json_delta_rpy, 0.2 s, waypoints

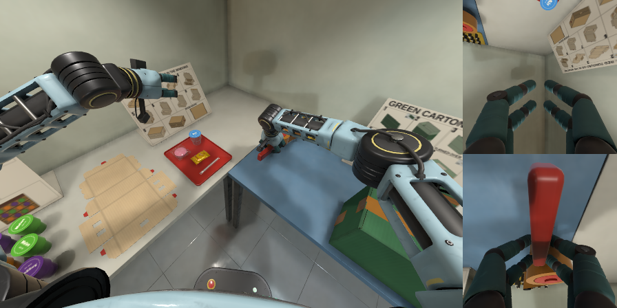R 642 -131 67, 30 -22 -93, 60 80 0, 16, tips 18 -16 130, 19 15 130, -19 15 130, -19 -17 130. L 569 239 370, 89 -16 -42, 17 98 0, 12, tips 19 14 131, 19 -14 131, -19 -13 131, -19 14 131. Base. Head 6 49. Camera 133 9 581, 65 6 -75, 10 -100 0

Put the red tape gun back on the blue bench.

{"right": {"position": {"x": 1.0, "y": 0.0, "z": -26.1}, "rotation": {"roll": -0.2, "pitch": -0.9, "yaw": 0.3}, "grip": 0.01, "thumb": {"thumb_x": 0.0, "thumb_y": 15.3, "thumb_z": -6.4}, "index": {"index_x": 0.0, "index_y": -28.6, "index_z": -16.7}, "middle": {"middle_x": 0.0, "middle_y": -27.4, "middle_z": -15.5}, "ring": {"ring_x": 0.0, "ring_y": 29.6, "ring_z": -15.6}}, "left": {"position": {"x": -0.5, "y": 0.2, "z": 0.3}, "grip": 0.11, "thumb": {"thumb_x": 0.0, "thumb_y": 0.1, "thumb_z": 0.0}, "index": {"index_x": 0.0, "index_y": 0.1, "index_z": -0.1}, "middle": {"middle_x": 0.0, "middle_y": -0.3, "middle_z": 0.1}, "ring": {"ring_x": 0.0, "ring_y": -0.4, "ring_z": -0.6}}, "base": {"forward": -0.1, "left": -0.1, "turn_left": 0.0}, "head": {"pan": 0.1, "tilt": 0.0}}
